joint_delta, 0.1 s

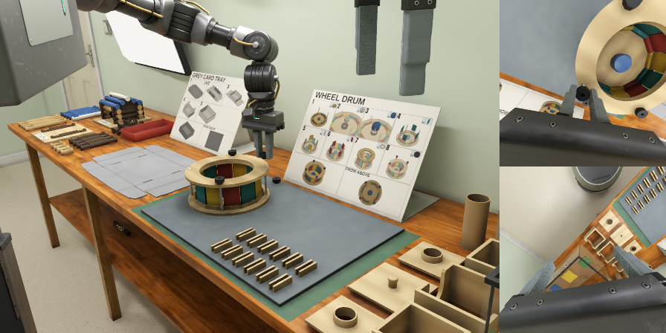R joints 124 32 -123 99 -72 26 153, 540 -285 471, 0 0 -100, 0 100 0, 110. L joints 59 51 -79 79 -73 -16 159, 495 440 142, 0 0 -100, -72 70 0, 24. Torso joints 904. Base. Camera 358 -732 552, 7 93 -35, 99 -10 -6

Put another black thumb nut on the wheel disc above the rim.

L486492497480521497483477
